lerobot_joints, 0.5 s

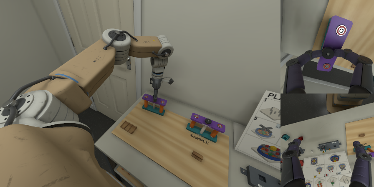R joints 145 29 -110 108 -83 46 74, 337 -231 308, 0 0 -100, 0 100 0, 126, tips 0 -74 146, 0 74 147. L joints 107 33 -117 61 -79 21 158, 486 385 107, 0 0 -100, -76 -65 1, 22, tips 0 22 129, 0 -17 130. Torso joints 468. Base. Head 48 39. Camera 82 65 549, 52 58 -63, 75 -67 0
{"right_j1.pos": 144.9, "right_j2.pos": 28.6, "right_j3.pos": -110.4, "right_j4.pos": 108.4, "right_j5.pos": -83.5, "right_j6.pos": 45.5, "right_j7.pos": 73.9, "right_grip.pos": 100, "right_thumb_x.pos": 0.0, "right_thumb_y.pos": -74.4, "right_thumb_z.pos": 146.1, "right_index_x.pos": 0.0, "right_index_y.pos": 73.6, "right_index_z.pos": 146.7, "left_j1.pos": 106.8, "left_j2.pos": 32.6, "left_j3.pos": -117.5, "left_j4.pos": 60.6, "left_j5.pos": -79.4, "left_j6.pos": 20.6, "left_j7.pos": 157.7, "left_grip.pos": 17, "left_thumb_x.pos": 0.0, "left_thumb_y.pos": 21.6, "left_thumb_z.pos": 129.1, "left_index_x.pos": 0.0, "left_index_y.pos": -16.8, "left_index_z.pos": 129.7, "t1.pos": 467.7, "forward.pos": 0.0, "left.pos": 0.0, "turn_left.pos": 0.0, "pan.pos": 48.2, "tilt.pos": 38.6}

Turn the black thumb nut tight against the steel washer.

{"right_j1.pos": 144.9, "right_j2.pos": 28.6, "right_j3.pos": -110.4, "right_j4.pos": 108.3, "right_j5.pos": -83.5, "right_j6.pos": 45.6, "right_j7.pos": 73.8, "right_grip.pos": 100, "right_thumb_x.pos": 0.0, "right_thumb_y.pos": -74.4, "right_thumb_z.pos": 146.1, "right_index_x.pos": 0.0, "right_index_y.pos": 73.6, "right_index_z.pos": 146.8, "left_j1.pos": 108.2, "left_j2.pos": 32.5, "left_j3.pos": -122.4, "left_j4.pos": 63.5, "left_j5.pos": -74.9, "left_j6.pos": 22.5, "left_j7.pos": 126.8, "left_grip.pos": 4, "left_thumb_x.pos": 0.0, "left_thumb_y.pos": -4.5, "left_thumb_z.pos": 112.6, "left_index_x.pos": 0.0, "left_index_y.pos": 17.6, "left_index_z.pos": 101.9, "t1.pos": 467.6, "forward.pos": 0.0, "left.pos": 0.1, "turn_left.pos": 0.0, "pan.pos": 48.2, "tilt.pos": 38.6}
